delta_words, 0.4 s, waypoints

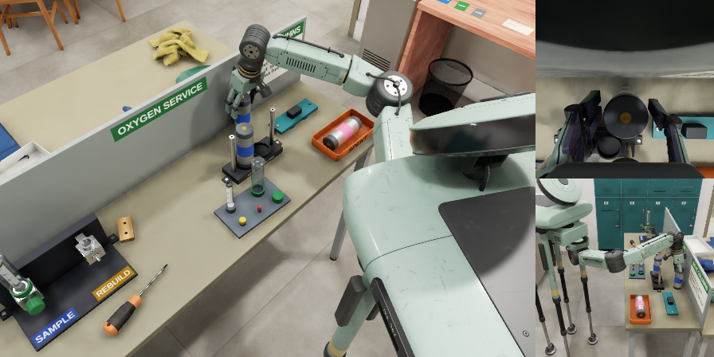R -56 851 977, -16 97 16, 70 0 72, 72. Base. Camera 961, 2 78 63, 100 -3 0

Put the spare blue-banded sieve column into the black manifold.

R away 1 close 41 B500500500
